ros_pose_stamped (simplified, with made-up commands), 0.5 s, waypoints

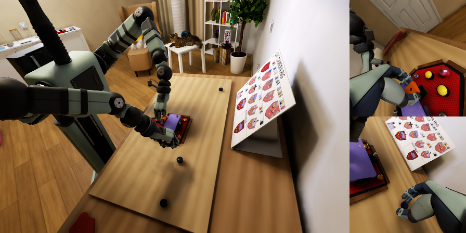R 530 -110 78, 0 0 -100, 94 34 0, 21, tips 12 22 105, 20 56 105, 5 57 106, -8 34 55. L 439 39 81, 0 0 -100, -7 100 0, 25, tips 13 -19 105, 20 -56 105, 5 -57 105, -8 -34 51. Base. Camera 743 -467 590, -32 68 -66, 94 32 -11
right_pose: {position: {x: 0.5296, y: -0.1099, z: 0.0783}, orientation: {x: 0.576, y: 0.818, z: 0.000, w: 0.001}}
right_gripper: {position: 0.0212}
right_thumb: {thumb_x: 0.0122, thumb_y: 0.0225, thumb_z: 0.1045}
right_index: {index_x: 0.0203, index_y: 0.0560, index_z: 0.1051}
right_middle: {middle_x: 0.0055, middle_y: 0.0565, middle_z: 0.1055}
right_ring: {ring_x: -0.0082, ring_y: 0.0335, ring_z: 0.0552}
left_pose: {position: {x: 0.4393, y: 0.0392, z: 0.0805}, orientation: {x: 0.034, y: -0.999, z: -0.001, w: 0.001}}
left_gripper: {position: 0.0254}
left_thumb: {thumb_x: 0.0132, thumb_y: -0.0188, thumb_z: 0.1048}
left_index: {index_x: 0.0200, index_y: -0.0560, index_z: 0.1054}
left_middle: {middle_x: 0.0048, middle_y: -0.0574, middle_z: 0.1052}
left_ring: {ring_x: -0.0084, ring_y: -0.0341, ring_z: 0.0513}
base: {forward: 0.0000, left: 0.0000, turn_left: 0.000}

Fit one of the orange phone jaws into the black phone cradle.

right_pose: {position: {x: 0.5296, y: -0.1101, z: 0.0783}, orientation: {x: 0.576, y: 0.818, z: 0.000, w: 0.002}}
right_gripper: {position: 0.0210}
right_thumb: {thumb_x: 0.0124, thumb_y: 0.0223, thumb_z: 0.1046}
right_index: {index_x: 0.0203, index_y: 0.0561, index_z: 0.1051}
right_middle: {middle_x: 0.0055, middle_y: 0.0564, middle_z: 0.1056}
right_ring: {ring_x: -0.0082, ring_y: 0.0336, ring_z: 0.0553}
left_pose: {position: {x: 0.4391, y: 0.0388, z: 0.0748}, orientation: {x: 0.037, y: -0.999, z: -0.002, w: 0.007}}
left_gripper: {position: 0.0219}
left_thumb: {thumb_x: 0.0131, thumb_y: -0.0209, thumb_z: 0.1040}
left_index: {index_x: 0.0196, index_y: -0.0534, index_z: 0.1048}
left_middle: {middle_x: 0.0047, middle_y: -0.0560, middle_z: 0.1048}
left_ring: {ring_x: -0.0084, ring_y: -0.0341, ring_z: 0.0533}
